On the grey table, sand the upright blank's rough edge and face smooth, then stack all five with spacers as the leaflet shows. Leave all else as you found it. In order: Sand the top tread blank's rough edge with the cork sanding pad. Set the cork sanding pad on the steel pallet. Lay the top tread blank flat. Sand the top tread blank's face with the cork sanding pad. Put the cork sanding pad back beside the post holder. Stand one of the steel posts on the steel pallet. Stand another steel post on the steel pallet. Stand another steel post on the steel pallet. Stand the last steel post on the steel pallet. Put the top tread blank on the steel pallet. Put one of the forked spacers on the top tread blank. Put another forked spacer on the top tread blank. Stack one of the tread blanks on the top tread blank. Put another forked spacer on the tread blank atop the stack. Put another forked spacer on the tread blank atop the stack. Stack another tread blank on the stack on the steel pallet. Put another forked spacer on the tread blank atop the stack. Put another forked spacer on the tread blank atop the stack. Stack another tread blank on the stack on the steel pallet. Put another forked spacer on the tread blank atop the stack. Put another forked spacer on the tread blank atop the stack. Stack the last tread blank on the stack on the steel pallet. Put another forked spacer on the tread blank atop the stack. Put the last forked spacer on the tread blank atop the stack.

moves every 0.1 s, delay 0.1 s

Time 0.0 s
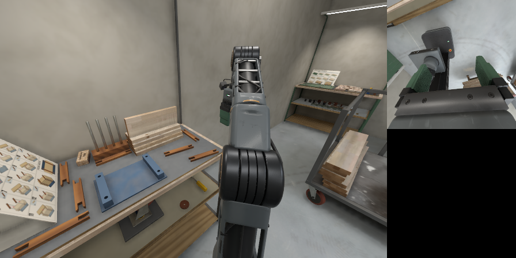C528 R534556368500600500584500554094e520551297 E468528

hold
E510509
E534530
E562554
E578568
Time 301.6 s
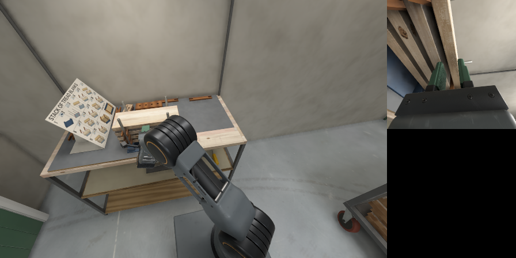C546 R435639381478504597498400503028e483569304 E488546

R539498495478494491500
R550499499474494491500
R556499503474495492500
R556500507476497494500
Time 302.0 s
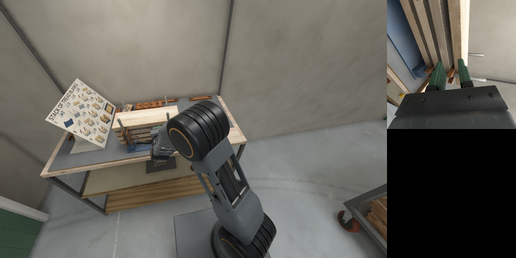C546 R452638379472537589485407534028e498555298 E488546

R556501513478499495500
R555503517480501496500
R553506522483503496500
R551508526485504497500
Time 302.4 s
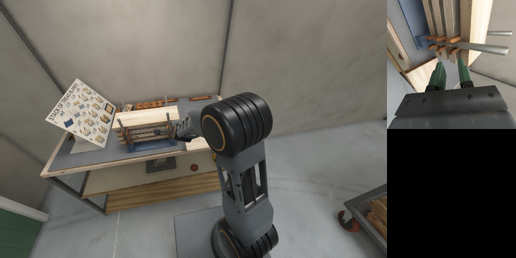C546 R476639385475564573478423560028e514548296 E488546

R549511530487504498500
R548512533490504498500
R546513535492504498500
R545513536494504498500
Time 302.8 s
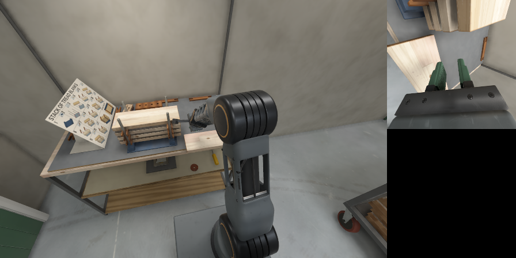C546 R496643398481576562479435573028e521550303 E488546

R544513537496504498500
R543513538498504498500
R541513537498504499500
R538512534498503499500
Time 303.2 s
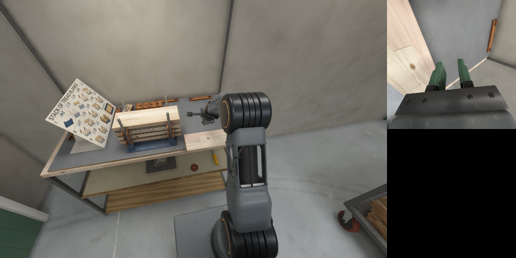C546 R515649414486580558482440578028e526558316 E488546

R529509526498501499500
R518506516
R508502507500501499500
hold
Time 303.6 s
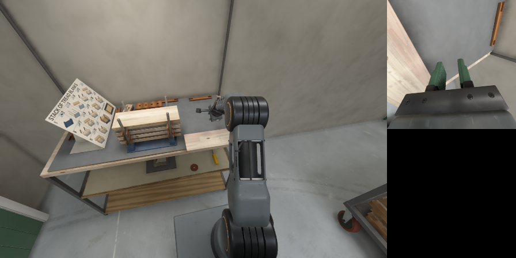C546 R525652424488582556483443580028e531566324 E488546

hold
hold
hold
B506500500
B518500500
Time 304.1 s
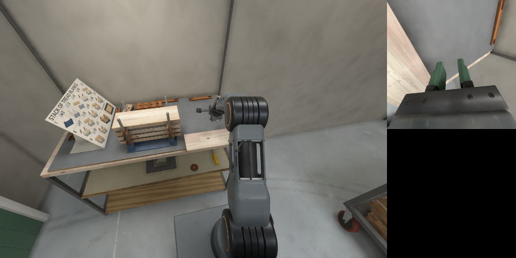C546 R526652424489582556483443580028e531566325 E488546

B531500500
B542500500
B552500501
B560500501
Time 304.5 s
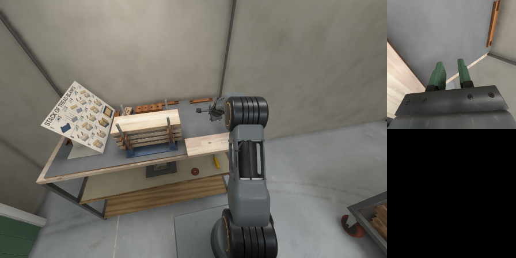C546 R526652424489582556483442580028e531566325 E488546

B564500501
B565500500
B563500500
B560500500
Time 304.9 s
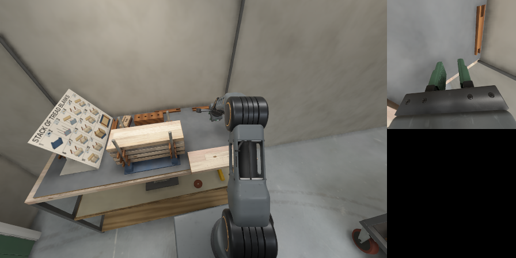C546 R526652424489582556483443580028e531566324 E488546

B554500500
B543500500
B532500500
B520500501
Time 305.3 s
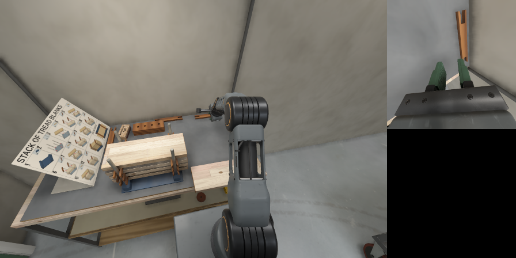C546 R526652424489582556483443580028e531566324 E488546

hold
hold
hold
hold
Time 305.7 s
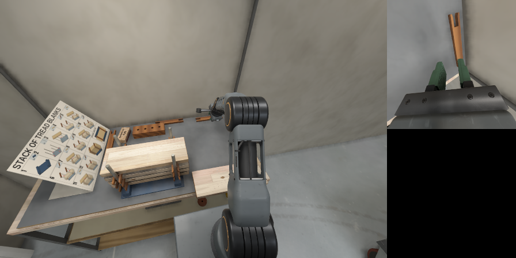C546 R526652424489582556483443580028e531566325 E488546

R500504507500500500486
R501507514
R501515526
R500520537
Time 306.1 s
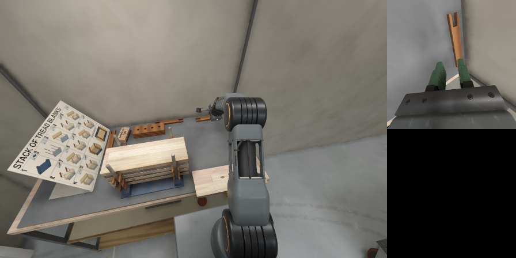C546 R526654427489582556483443580028e531569327 E488546

R500524544
R499525545
R499524537
R499522526
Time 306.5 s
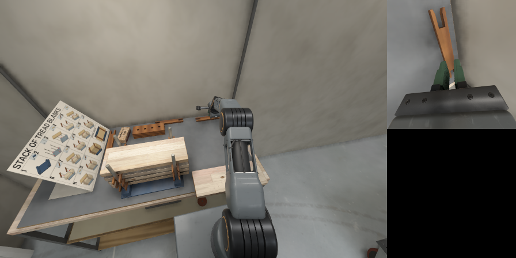C546 R526663444489582556483443581014e531588338 E488546

R499518514
R500515506
R500508502
hold
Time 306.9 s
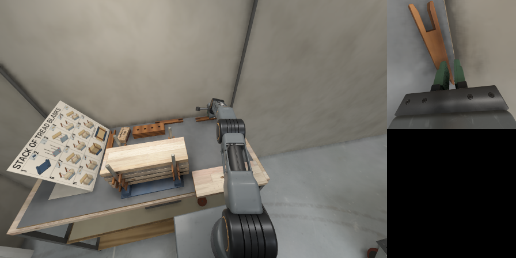C546 R525671451489582556483443580014e531603343 E488546

hold
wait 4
R499500500
hold
hold
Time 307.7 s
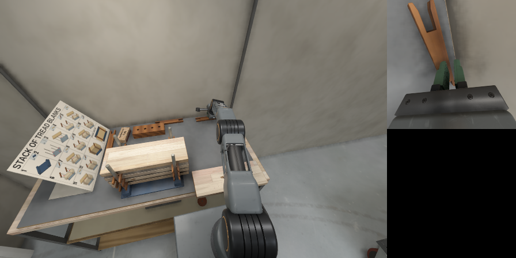C546 R525672451489582556483443580014e531604343 E488546

hold
R500501500
R500502500
R500503500
R500503500
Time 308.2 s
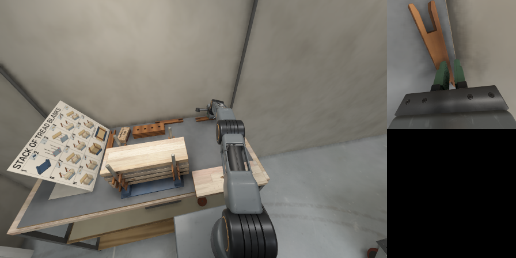C546 R525672451489582556483443580014e531604343 E488546

R500503500
R500503500
R500503500
R500503500
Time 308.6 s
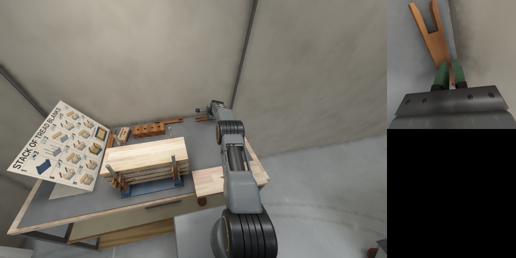C546 R525674451489582556483443580014e531605343 E488546

R500503497498500500500
R502504490495500500500
R504505481491500499500
R506505472487500498500
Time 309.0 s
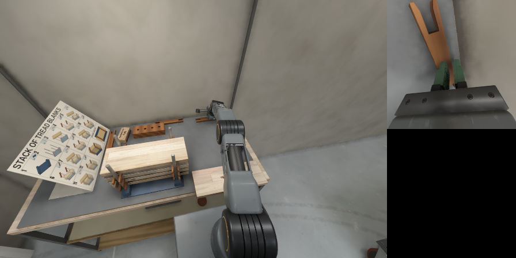C546 R526674449489584553483446582013e531604343 E488546

R507506465484500497500
R508506462484500497500
R508506462483500497500
R508506462483500497500
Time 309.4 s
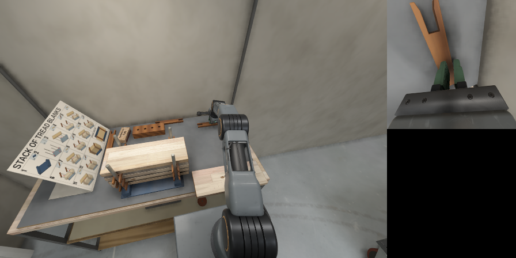C546 R528675435493593535481465592013e531595341 E488546

R507505467485500497500
R506504474488500498500
R504504484492500499500
R502503492
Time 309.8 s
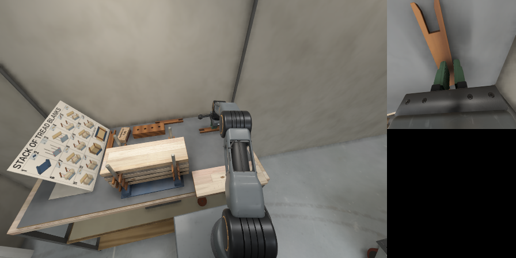C546 R531676423496598517480483596013e532590339 E488546

hold
R500503498
R500503499
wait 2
R500494500
R500488499499500500539
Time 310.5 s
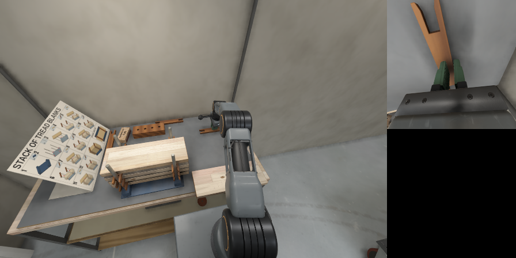C546 R531676422497599515480484597013e532589339 E488546

R501479498497500499500
R502476496494500499500
R504481496491500498500
R506492494489500498500
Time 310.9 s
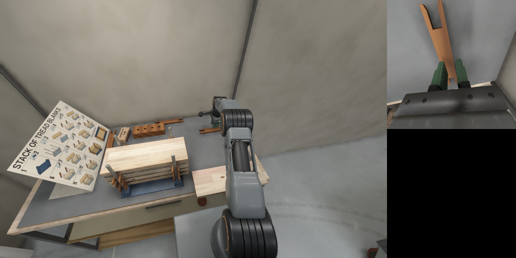C546 R532668421497599511480489597025e532587338 E488546

R504506496492500498500
R502513498496500499500
R500510499
hold
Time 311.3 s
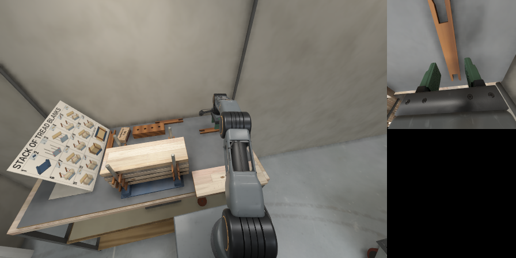C546 R533669419500600500480500598052e532592340 E488546

hold
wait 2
R500505500
R500511501501501500500
R500517501
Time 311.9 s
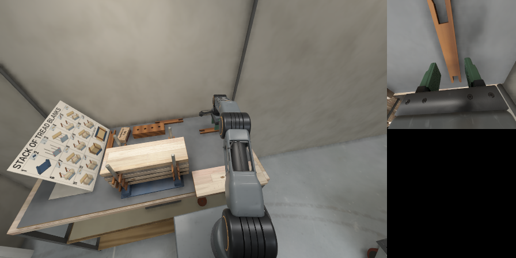C546 R533670420500600499480501598052e532593340 E488546

R500519500
R501517500
R501513500
R500507500
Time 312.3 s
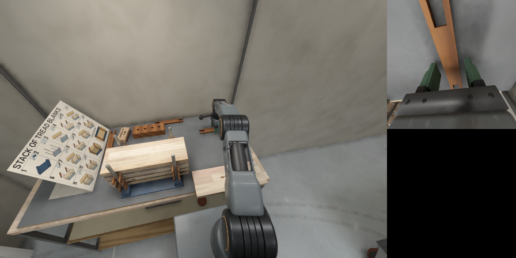C546 R533678420500600500481500598052e532596341 E488546

hold
hold
R500500500500500500460
R500500500500500500460
R500500500500500500460
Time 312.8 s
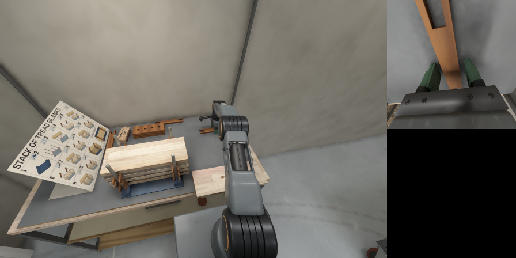C546 R533680420500600500481500598052e532597342 E488546

R500500500500500500460
R500500500500500500461
hold
hold
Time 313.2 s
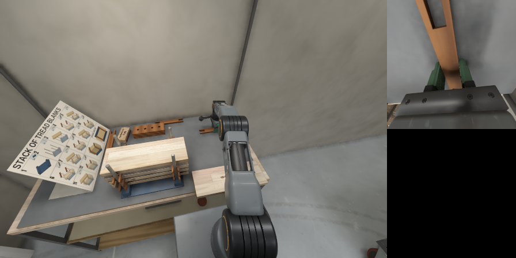C546 R533680420500600500481500598031e532597342 E488546

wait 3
R500492500
R500482500
R496467496500503500500
R492457490500508500500
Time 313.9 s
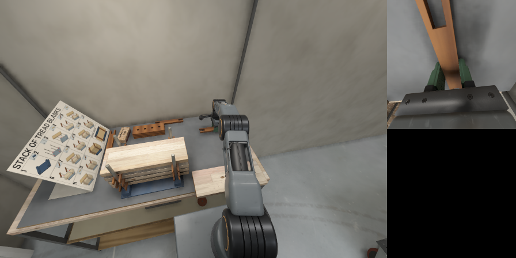C546 R533676420500600500481500598031e532595341 E488546

R484454481500514500500
R478458473500520500500
R473462467499525500500
R471465465499527500500
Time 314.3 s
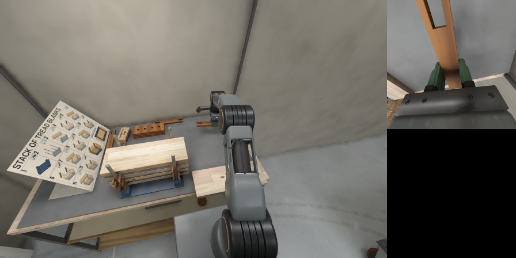C546 R527658412500600501500499600031e529578333 E488546

R470467463499528500500
R471467463499528500500
R471467463499528500500
R471468462499527500500
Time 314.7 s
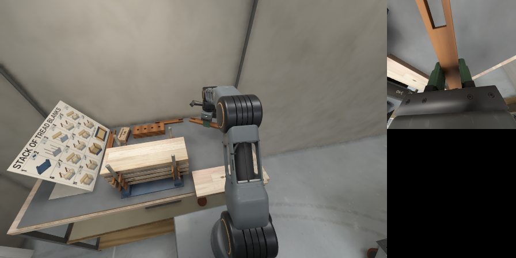C546 R515644397500600501539499592031e524561320 E488546

R470469462499524500500
R470469462499523500500
R469471461500522500500
R468472460500521500500
